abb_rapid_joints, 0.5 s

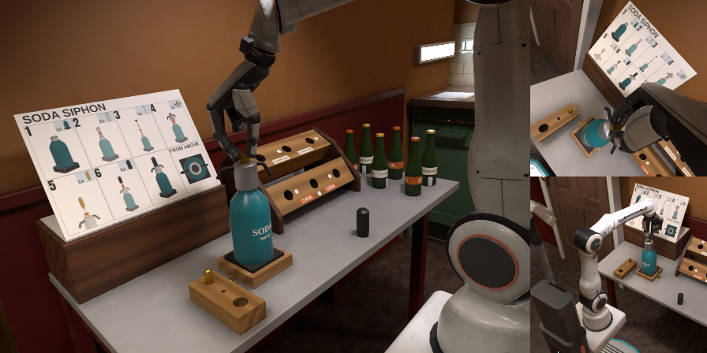R joints 8 -1 98 -5 68 -48, 582 -12 1059, -16 -4 -99, 94 29 -17, 14, tips 22 48 176, 34 82 178, 9 86 179, -14 61 79, -31 59 72. Torso joints 412. Base. Camera -41 544 1278, 67 -67 -32, -72 -69 -8
MoveAbsJ [7.7,-0.5,98.4,-5.1,67.9,-47.9], vmax, fine, tool0;
g_MoveTo 14.4;
Set_thumb [21.7,48.3,176.5];
Set_index [34.0,81.6,177.9];
Set_middle [8.9,86.3,178.8];
Set_ring [-14.2,60.7,79.3];
Set_little [-31.1,59.3,72.0];
Set_torso [411.8];
Set_base [0.0,0.0,0.0];

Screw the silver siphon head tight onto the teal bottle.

MoveAbsJ [0.0,-3.2,101.4,-30.2,66.6,8.5], vmax, fine, tool0;
g_MoveTo 0.4;
Set_thumb [23.2,63.2,171.8];
Set_index [32.6,75.6,175.9];
Set_middle [8.1,74.7,174.6];
Set_ring [-14.8,60.5,79.6];
Set_little [-30.4,59.3,72.0];
Set_base [-0.2,-0.1,0.0];
